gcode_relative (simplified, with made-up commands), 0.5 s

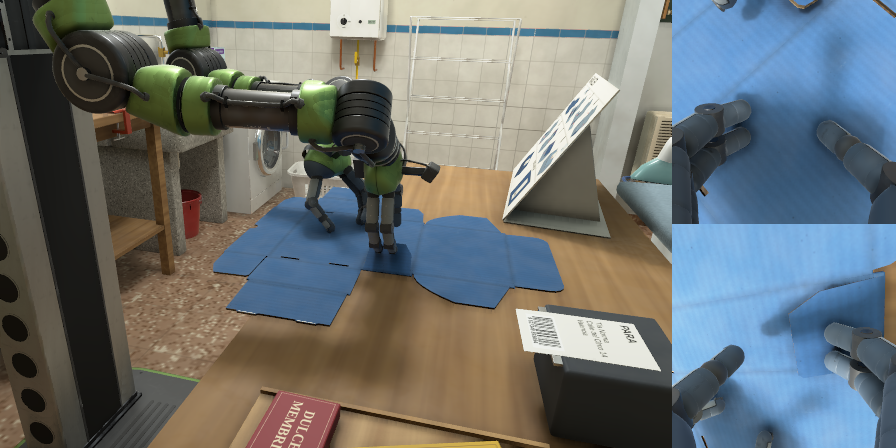R 621 -39 901, 12 22 -97, -7 -97 -22, 60, tips 0 -39 146, 12 38 147, -12 38 146. L 528 36 883, 43 -35 -83, -73 -68 -9, 50, tips 0 34 146, 12 -33 147, -12 -33 147. Base. Camera 715 -779 1206, -23 90 -37, 97 25 3

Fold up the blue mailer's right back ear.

T1 G91 G1 X0.6 Y0.3 Z-1.8 A-0.1 B0.1 C0.0 S59.7
T2 G91 G1 X0.1 Y0.1 Z-0.6 A0.0 B0.0 C0.0 S52.2
